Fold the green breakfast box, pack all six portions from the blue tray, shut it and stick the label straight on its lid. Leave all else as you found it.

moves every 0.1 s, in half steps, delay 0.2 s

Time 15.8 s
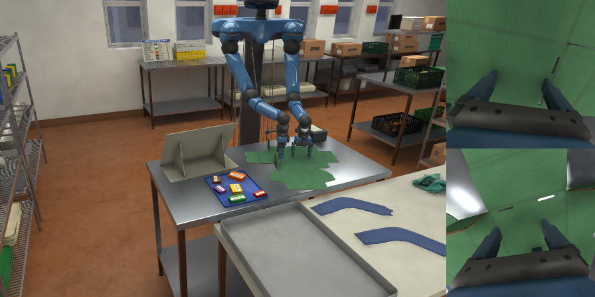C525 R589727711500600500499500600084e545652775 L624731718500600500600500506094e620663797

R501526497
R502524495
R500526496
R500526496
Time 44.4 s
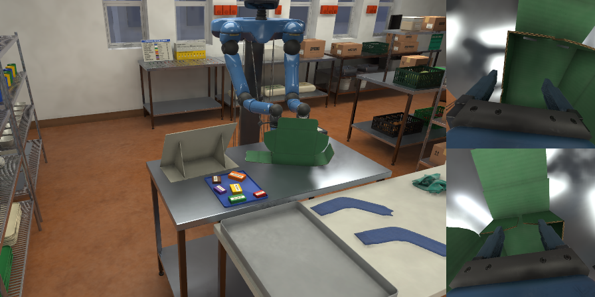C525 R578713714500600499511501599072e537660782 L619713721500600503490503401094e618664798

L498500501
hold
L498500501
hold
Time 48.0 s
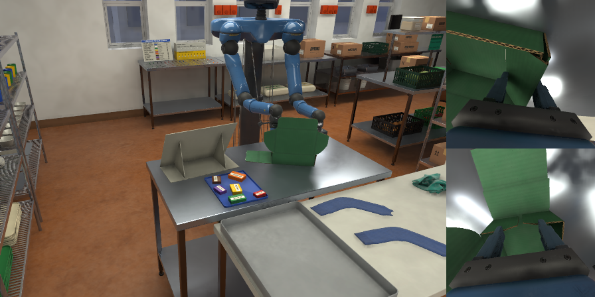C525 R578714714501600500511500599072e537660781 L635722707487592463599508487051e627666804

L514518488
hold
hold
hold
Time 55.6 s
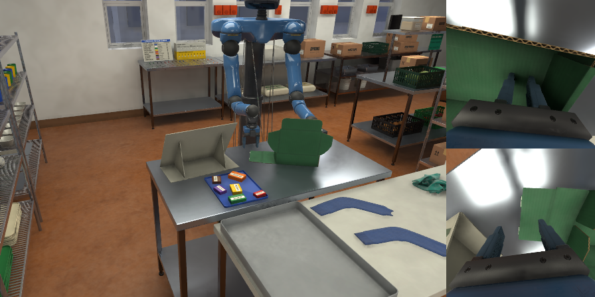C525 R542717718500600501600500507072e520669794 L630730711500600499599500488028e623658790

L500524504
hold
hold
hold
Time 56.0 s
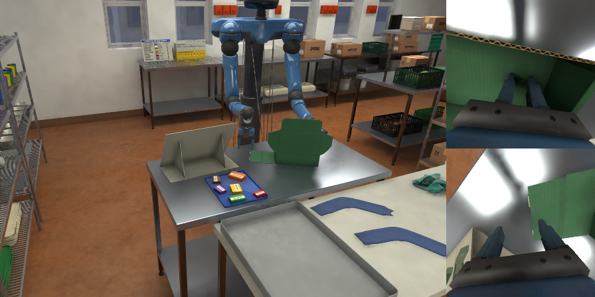C525 R537719720500600500599500488072e518670796 L629731712500600499599500488027e622658790

hold
hold
R503502496
R504502496
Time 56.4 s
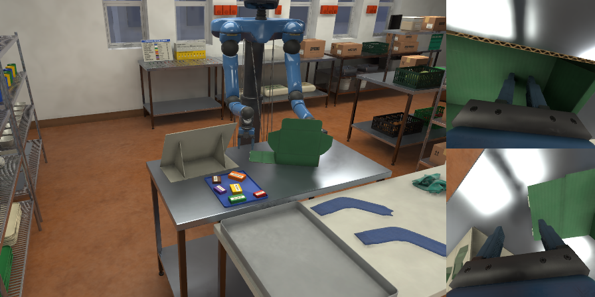C525 R537719719500600500599500488072e518670796 L629731712500600499599500488027e622658790

hold
hold
hold
R500512496502502499460
R502522495502502499460
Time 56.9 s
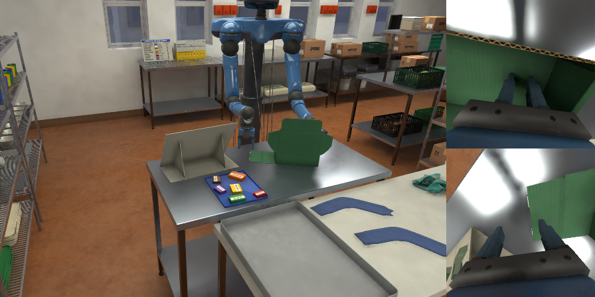C525 R537720719500600500599500488072e518670796 L629731712500600500599500488027e622658790

R502524495501500502460
R502522495
R502524495500500500460
R503524496500500500460
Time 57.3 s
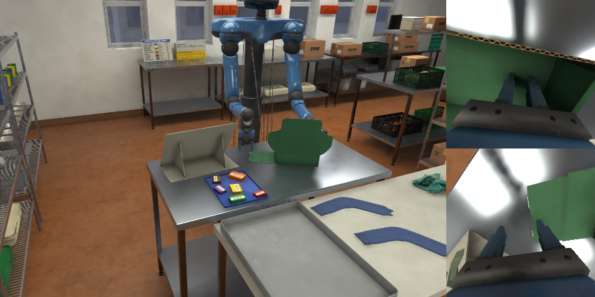C525 R537723719500600500599500488057e518670795 L629731712500600500599500488027e622658790

R504532496500500500468
R507536496
R509528496
R511516495
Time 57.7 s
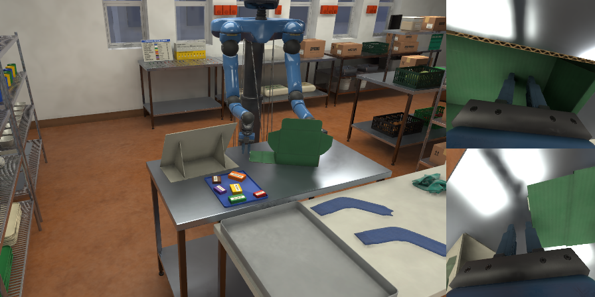C525 R538729719500600500599500488016e518670795 L629731712500600500599500488027e622658790

R520508495
R528508493
R523508493
R515504495
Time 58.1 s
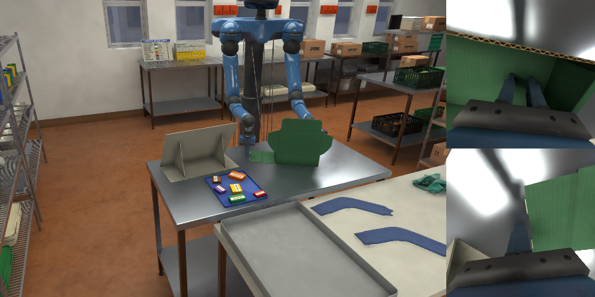C525 R540732719499600500599501488000e519669795 L629731712500600499599499488027e622658790

R512492496
R511476495
R517462494
R524458495
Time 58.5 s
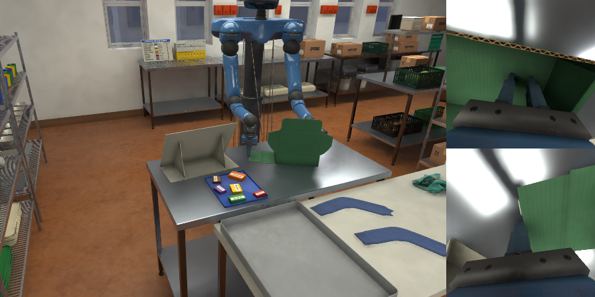C525 R542731718499600500599501487000e520669794 L629731712500600500599500488027e622658790

R532460493501500497500
R538468492500500496500
R542482490499500480500
R545496491495500464500
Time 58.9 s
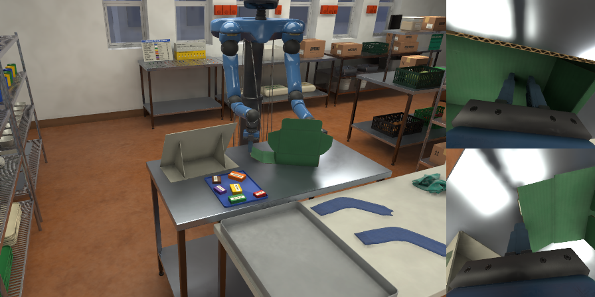C525 R544722718498600501599502487000e521669793 L629731712501600499599499488027e622658790

R546508490494500456500
R544512489495500455500
R538514492496500457500
R535516494495500462500
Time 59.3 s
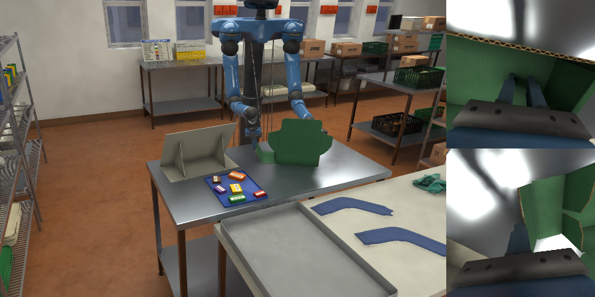C525 R553719717519598498597480488000e520669794 L629731712500600499599500488027e622658790

R534500492497500481500
R537482493500500504500
R540472491499500521500
R542468490497500529500
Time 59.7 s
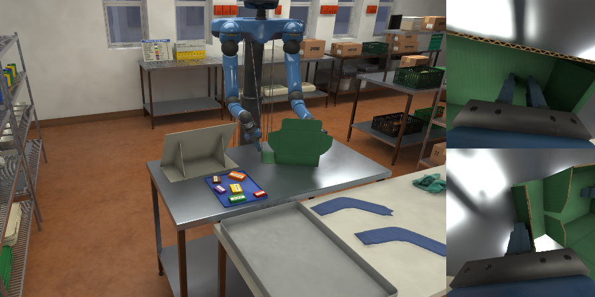C525 R560720716543590495590457489000e517670796 L629731712500600499599500488027e622658790

R545470491497502533500
R545474491496502531500
R528486493496500520500
R511496495499500507500
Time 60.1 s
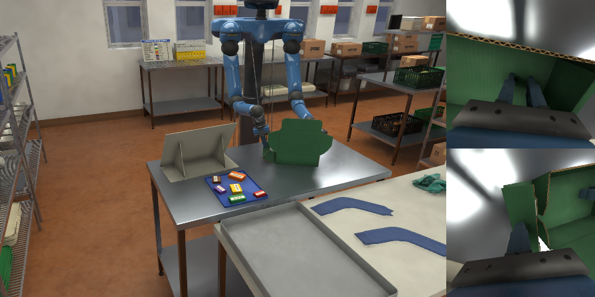C525 R568714715525597493596475489000e524668792 L629731712500600499599500488027e622658790

hold
hold
hold
R503502496500500500540
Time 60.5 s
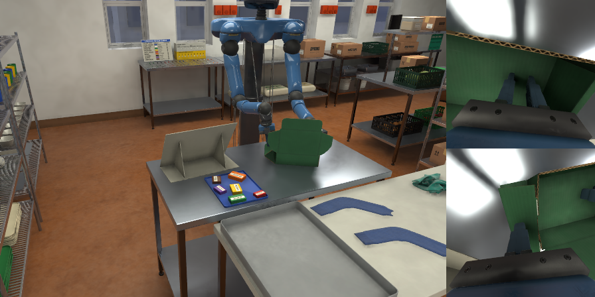C525 R572712714516598491598483489000e528666790 L629731712500600500599500488027e622658790

R503502496500500500540
R503502496500500500540
R503502496500500500540
R503502496500500500540
R503504496502500499540
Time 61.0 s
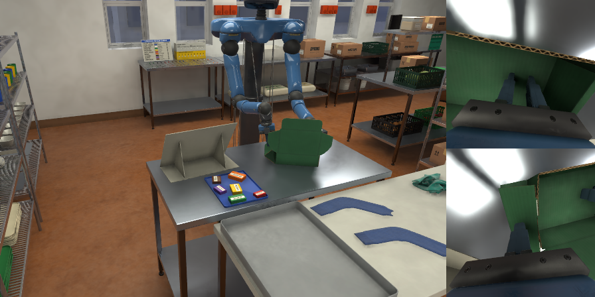C525 R572712714516598491598483489001e528666790 L629731712500600500599500488027e622658790

R503504496502500499527
hold
hold
hold
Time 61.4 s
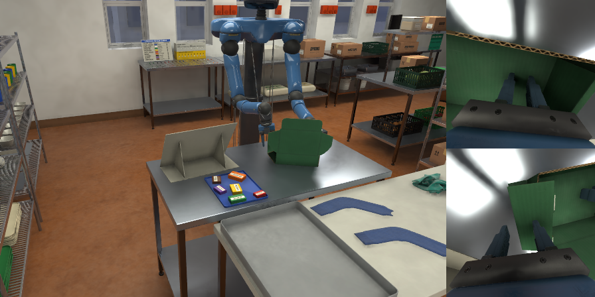C525 R572712714517598491598482489050e528666790 L629731712500600500599500488027e622658790

R506504495499500498500
R533512490490498480500
R560518486480496461500
R563524488479496463500
R556526492479496481500
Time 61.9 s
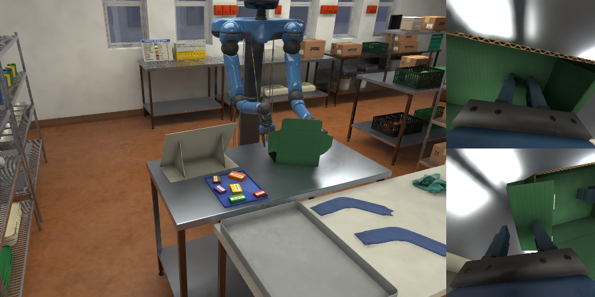C525 R575712714523597488597476490050e527667791 L629731712500600499599500488027e622658790

R543532496482502513500
R525536496482510540500
R504536494478516554500
R487538487477518556500
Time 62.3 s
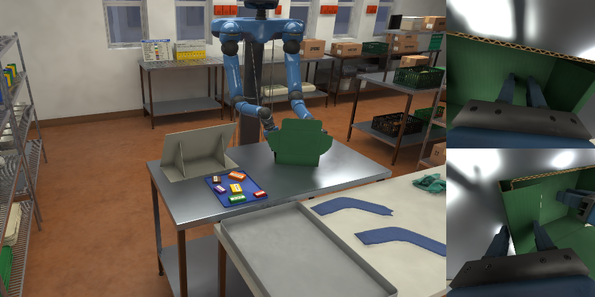C525 R586717713534591474593464497050e527669796 L629731712500600499599500488027e622658790

R473544482477512552500
R471542479480504544500
R479530486488502526500
hold
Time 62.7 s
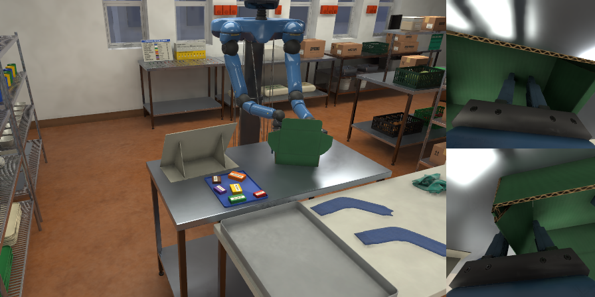C525 R585725711494590457599502489051e536667796 L629731712500600499599500488027e622658790

hold
hold
R493514495501500502460
R495514494501500502460
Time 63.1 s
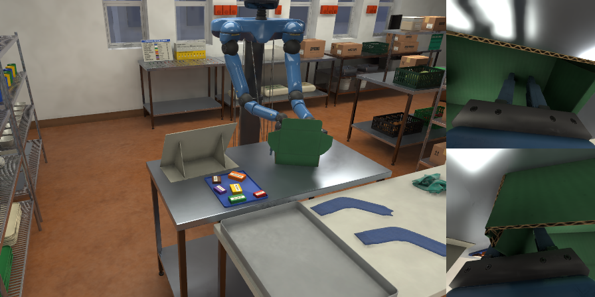C525 R583727710484586452599512488051e538666795 L629731712500600499599500488027e622658790

R495514494501500502460
hold
R493512495498502501460
R490512494498502501471
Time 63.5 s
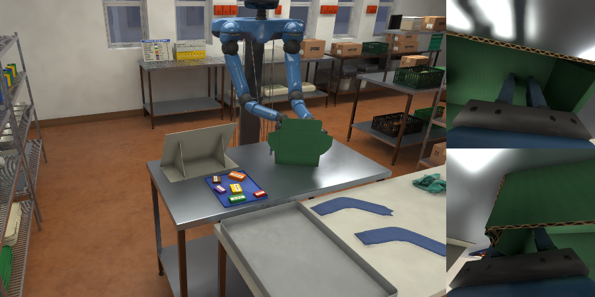C525 R583727710484587453599512488044e539665795 L629731712500600499599500488027e622658790

hold
R498512492
hold
hold
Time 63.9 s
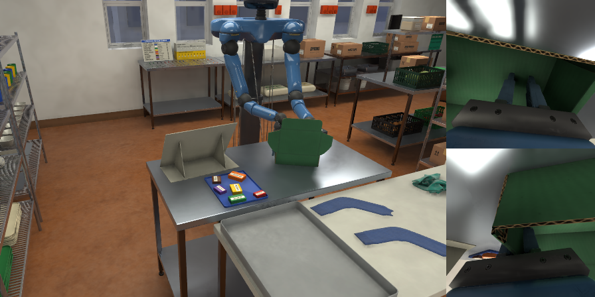C525 R582727710486587453599509488016e537666795 L629731712501600499599499488027e622658790

hold
hold
R498518492500500509507
R496522493
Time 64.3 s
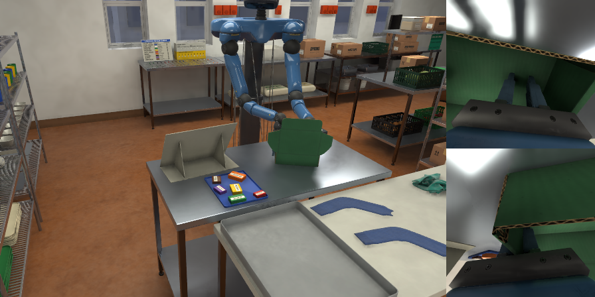C525 R582727710487587453599509488016e537666796 L629731712500600499599499488027e622658790

R496528493
R495534494
R495536494
R495534494499502507507
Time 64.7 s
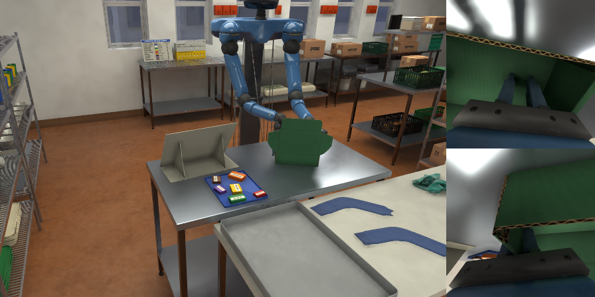C525 R582727710487587452599508488016e537666795 L629731712501600499599499488027e622658789

R496532493499500507500
hold
hold
R499520494498500501514 L500498504
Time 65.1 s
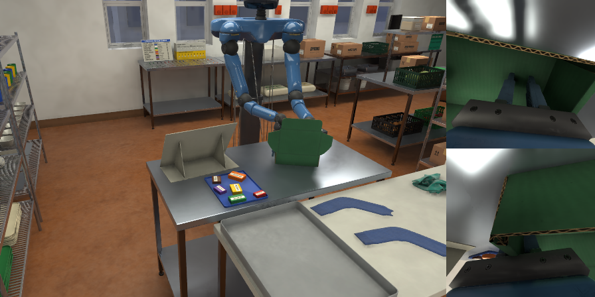C525 R582728710486587453599510488018e538666795 L629731712501600499599499488027e622658789

R501508493497500495511 L502468504
R503494492500502491500 L504430494
R502478495504502489500 L503410496498500501500
R503448501513502494500 L500404500486500503500
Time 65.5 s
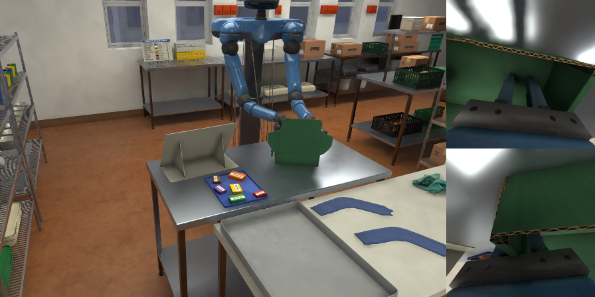C525 R582728710488588453599507488032e536667796 L629728713500600500599500488028e622660791

R503426510521502503500 L497410504475500504500
R511418512528502511500 L500444504480500501500
R511424512530502516500 L501482502
R490450512530506516500
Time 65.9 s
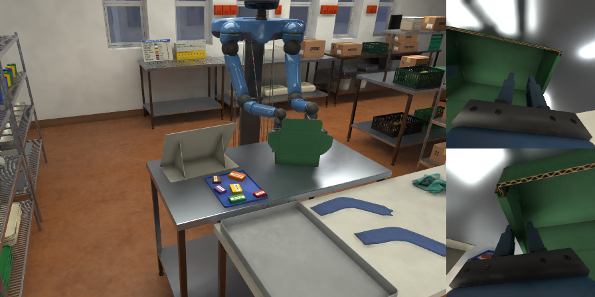C525 R583718710491592462599505487029e537665793 L630708712499599489599500488028e622663797

R470482511528510515500
R475508508518508509500
R489520505
R496520504
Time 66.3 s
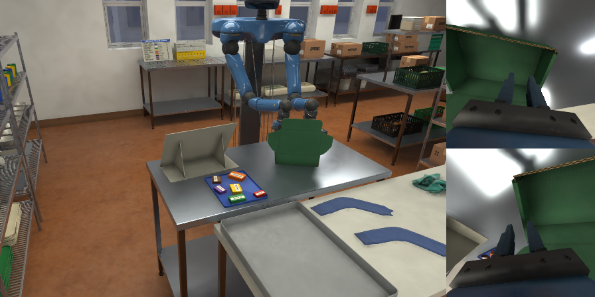C525 R581708713478596483597519486029e543659784 L630706712499599486599500488028e622664798

R500516504
R501516502
R501522502
R499526503
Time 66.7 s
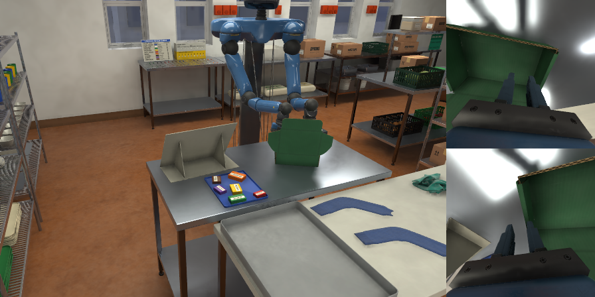C525 R580711713477596486597520484028e543658784 L629706712499599486599499488028e622663798

R497530504
R497532504
R497532504
hold
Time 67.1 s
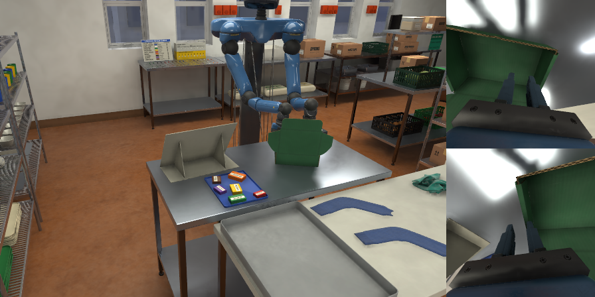C525 R580711713478596485597520484027e543658783 L629705713499599486599499488028e622663798

R497530504
R497516504
R497498504
R499476503
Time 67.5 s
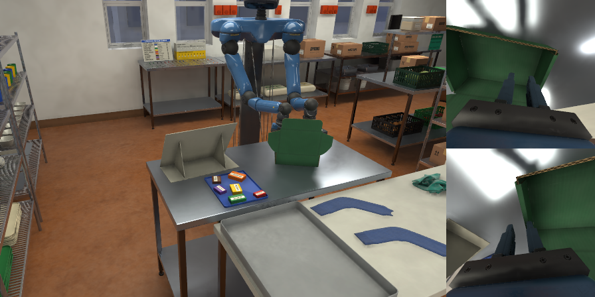C525 R580711713478597485597519484027e543658783 L629706713499599486599499488028e622663798

R500460500
R499468503
hold
hold
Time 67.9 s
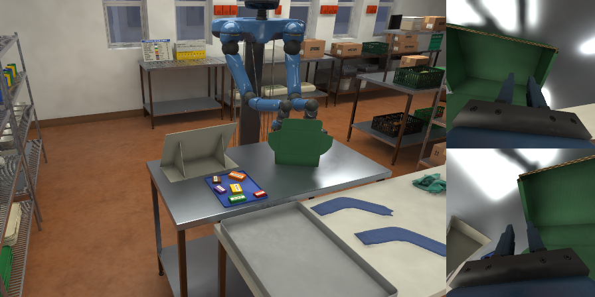C525 R580706713477596486597521485029e544659783 L630706712499599487599500488028e622664798

hold
hold
hold
hold
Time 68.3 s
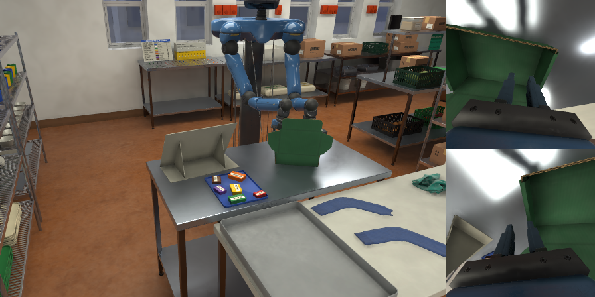C525 R580705713477596486597521485029e544658783 L630706712499599486599500488028e622664798

R500498504
hold
hold
hold
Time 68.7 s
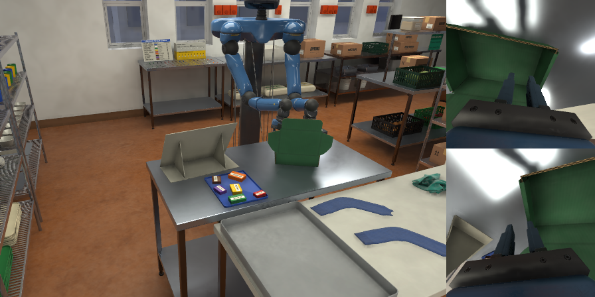C525 R580705713477596486597521485029e544658783 L630706712499599486599500488028e622664798

R510510524480496492505
R521520550458492483500 L501500502
R522528556453490481500
R518534545455492482500
